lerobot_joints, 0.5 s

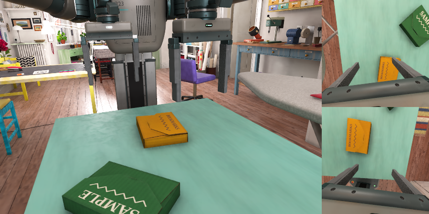R joints 98 32 -98 123 -86 83 88, 483 -103 143, 1 0 -100, 5 -100 0, 128. L joints 95 23 -97 83 95 -86 -104, 682 105 136, 1 0 -100, 28 -96 0, 126. Torso joints 674. Base. Camera 1181 -84 280, -93 17 -33, 19 98 -4
{"right_j1.pos": 98.5, "right_j2.pos": 31.9, "right_j3.pos": -97.9, "right_j4.pos": 123.3, "right_j5.pos": -86.4, "right_j6.pos": 83.2, "right_j7.pos": 88.0, "right_grip.pos": 100, "left_j1.pos": 94.9, "left_j2.pos": 23.0, "left_j3.pos": -96.8, "left_j4.pos": 82.8, "left_j5.pos": 94.5, "left_j6.pos": -85.5, "left_j7.pos": -104.3, "left_grip.pos": 98, "t1.pos": 673.6, "forward.pos": 0.0, "left.pos": 0.0, "turn_left.pos": 0.0}

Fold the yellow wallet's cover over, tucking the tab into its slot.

{"right_j1.pos": 98.5, "right_j2.pos": 31.8, "right_j3.pos": -97.9, "right_j4.pos": 123.2, "right_j5.pos": -86.5, "right_j6.pos": 83.2, "right_j7.pos": 88.1, "right_grip.pos": 100, "left_j1.pos": 95.2, "left_j2.pos": 24.3, "left_j3.pos": -96.6, "left_j4.pos": 83.4, "left_j5.pos": 94.9, "left_j6.pos": -86.3, "left_j7.pos": -105.0, "left_grip.pos": 100, "t1.pos": 674.0, "forward.pos": 0.0, "left.pos": 0.1, "turn_left.pos": 0.0}
